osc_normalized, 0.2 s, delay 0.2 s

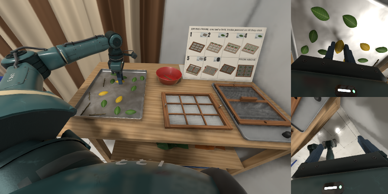R 418 -360 130, 0 0 -100, 0 -100 0, 110. L 456 429 51, 1 1 -100, -84 -54 -1, 29. Base. Head 32 44. Camera 98 43 410, 61 38 -69, 53 -85 0

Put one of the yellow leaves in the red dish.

[0.000, 0.000, 0.000, 0.000, 0.000, 0.000, -1.00, 0.208, -0.218, 0.012, -0.007, -0.012, -0.060, 0.56, 0.000, 0.000, 0.000, 0.000, 0.000]
